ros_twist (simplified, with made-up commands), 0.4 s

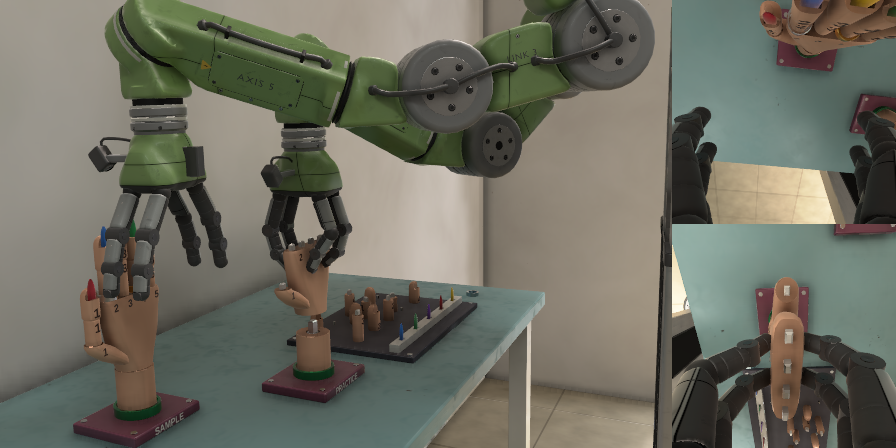R 379 150 976, 0 0 -100, 100 -9 0, 19, tips 19 -15 145, 18 20 146, -18 18 146, -18 -17 145. L 437 382 1011, 0 0 -100, 0 -100 0, 126, tips 18 74 147, 18 -74 147, -18 -74 147, -18 74 147. Base. Camera -38 1029 1185, 39 -91 -16, -92 -39 -3

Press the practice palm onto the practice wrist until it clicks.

right_twist: {linear: {x: -0.008, y: -0.006, z: -0.035}, angular: {x: 0.00, y: -0.07, z: 0.14}}
right_gripper: {position: 0.005}
right_thumb: {thumb_x: 0.000, thumb_y: 0.000, thumb_z: 0.000}
right_index: {index_x: 0.000, index_y: 0.000, index_z: 0.000}
right_middle: {middle_x: 0.000, middle_y: 0.000, middle_z: 0.000}
right_ring: {ring_x: 0.000, ring_y: 0.000, ring_z: 0.000}
left_twist: {linear: {x: 0.000, y: 0.000, z: 0.000}, angular: {x: 0.00, y: 0.00, z: 0.00}}
left_gripper: {position: 0.126}
left_thumb: {thumb_x: 0.000, thumb_y: 0.000, thumb_z: 0.000}
left_index: {index_x: 0.000, index_y: 0.000, index_z: 0.000}
left_middle: {middle_x: 0.000, middle_y: 0.000, middle_z: 0.000}
left_ring: {ring_x: 0.000, ring_y: 0.000, ring_z: 0.000}
cmd_vel: {linear: {x: 0.000, y: 0.000}, angular: {z: 0.000}}
